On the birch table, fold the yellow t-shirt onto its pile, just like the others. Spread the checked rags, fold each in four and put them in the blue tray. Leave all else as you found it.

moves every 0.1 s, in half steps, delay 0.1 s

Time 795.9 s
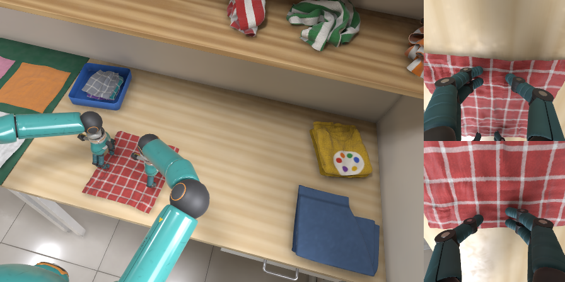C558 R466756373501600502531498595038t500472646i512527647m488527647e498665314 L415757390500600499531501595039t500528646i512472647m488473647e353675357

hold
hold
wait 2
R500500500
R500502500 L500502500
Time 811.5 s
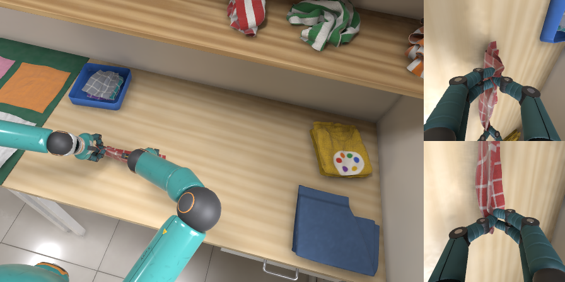C558 R462740378502587549519451585000t500496642i512506644m488507645e504651303 L412742389519587545519452586000t500505642i512493644m488494644e333660352

R493530466504500499500 L494530468504500499500e499506503
R493530466504500499500 L493530466504500499500e503508503
R494528468 L493528466e501510504
R495524470502500499500 L492528469502500499500
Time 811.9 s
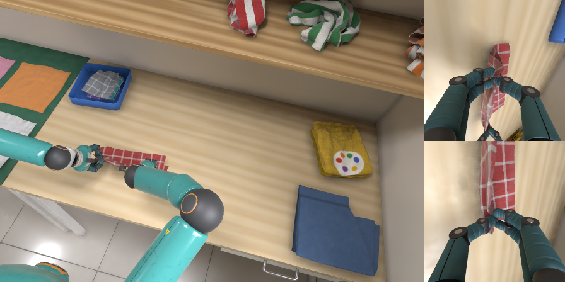C558 R461746371502586552518449584000t500496642i512506644m488507645e506654303 L410748382520585548518449584000t500505642i512493644m488494644e334661353

R495524470502500499500 L493526473
R493520473504500501500 L496520474504500501500
R494518475 L494518475
R496516474502500499500 L494516475502500499500
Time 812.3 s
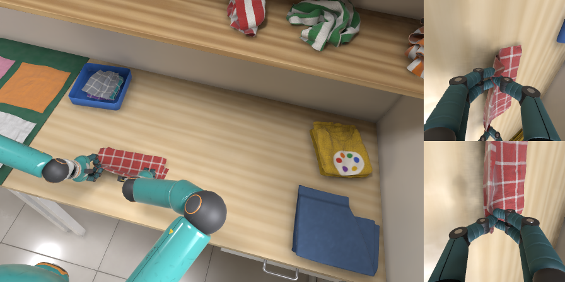C558 R460751365502584554518447583000t500496642i512506644m488507645e508657303 L409753376520584550518447583000t500505642i512493644m488494644e334664354

R496514476e501504502 L495516477
R495514478502500499500 L495514478
R496512482 L496512480502500499500
R496510482 L496510482
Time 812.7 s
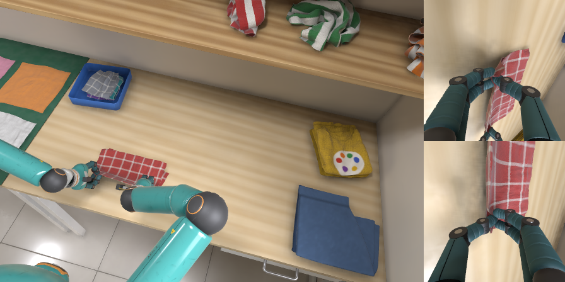C558 R458755360503584555518446582000t500496642i512506644m488507645e508659304 L408756371520584551518446582000t500505642i512493644m488494644e335667355

R497506484 L497508484
R497504484 L497504484
R498502486 L497504484
R498502486 L496502489
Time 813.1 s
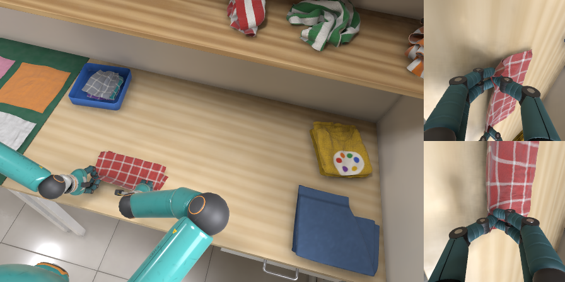C558 R458756357503584555518446582000t500496642i512506644m488507645e509660304 L407758367520583551518445582000t500505642i512493644m488494644e335668355

R498502488 L497502490
R498502492 L497500490
R498500492 L498500492
L499500496
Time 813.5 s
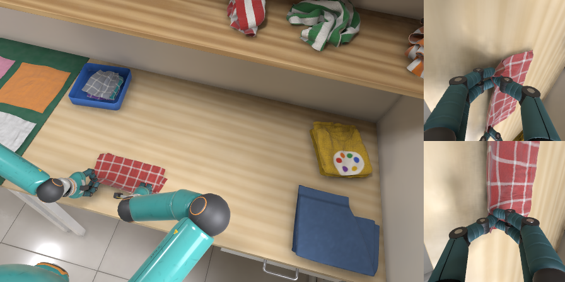C558 R457756355503584555518446582000t500496642i512506644m488507645e509661304 L406758365520583551518445582000t500505642i512493644m488494644e335668355

hold
hold
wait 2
R499500498 L499500498
R499498496t500513493i500489495m500487494 L499498498t500486492i500512494m500512494
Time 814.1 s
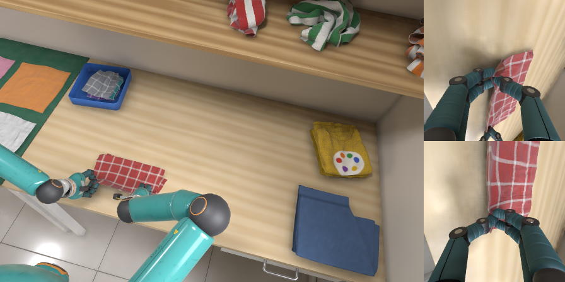C558 R457756354503584555518446582000t500496642i512506644m488507645e509661304 L406758365520583551518445582000t500505642i512493644m488494644e335668355

R501496496t500499500i500500499m500499499 L499496496t500500499i500500499m500500499
R501496496t500489503i500508502m500507502 L496494495501502502500t500510503i500492502m500492502
R502496493t500485504i500512503m500512502 L494494494499502503500t500515503i500488502m500488502
R501494491498502501500t500488503i500510502m500509502 L494494494496500501500t500512503i500490502m500490502
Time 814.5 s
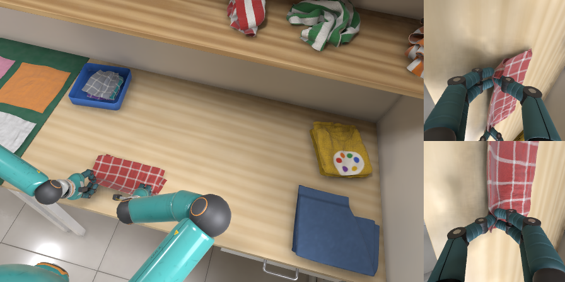C558 R457755353503584555518446582008t500487644i512512646m488512646e510660303 L406757364520584551519446582009t500513644i512487646m488488646e335667355

R503492489494500500500t500491501i500508501m500508501 L493492492494500500500t500508501i500492501m500492501
R505490488492500501500t500496500i500504500m500504500 L491490490492500501500t500504500m500495500
R507490489490500501500t500496500i500504500m500504500 L489488493490500503500t500503500i500497500
R508488491489500504500t500497500i500504500m500504500 L491486497489500504500t500503500i500497500m500497500
